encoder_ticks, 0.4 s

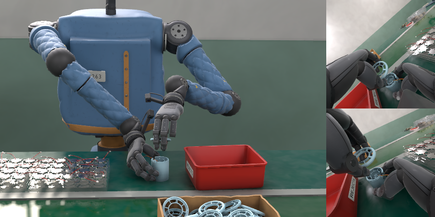R joints 93 -15 -135 75 -164 63 18, 600 155 22, 48 70 -52, 83 -56 1, 44, tips 18 17 123, 26 78 125, 6 78 124, -14 43 57. L joints 42 36 -40 116 16 -66 39, 602 163 103, 36 -8 -93, -91 21 -37, 33, tips 16 -22 123, 26 -76 125, 6 -67 123, -14 -43 56. Torso joints 271. Camera 1980 71 549, -97 7 -24, 6 100 1
3110,1880,511,2903,176,2770,2249,44,18,17,123,26,78,125,6,78,124,-14,43,57,2525,2452,1596,3367,2229,1297,2492,33,16,-22,123,26,-76,125,6,-67,123,-14,-43,56,271

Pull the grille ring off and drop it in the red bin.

3110,1880,513,2908,180,2767,2248,29,22,58,109,24,52,119,6,55,117,-13,43,57,2592,2541,1641,3339,2433,1246,2416,19,18,-28,122,25,-67,124,6,-69,123,-13,-43,56,271
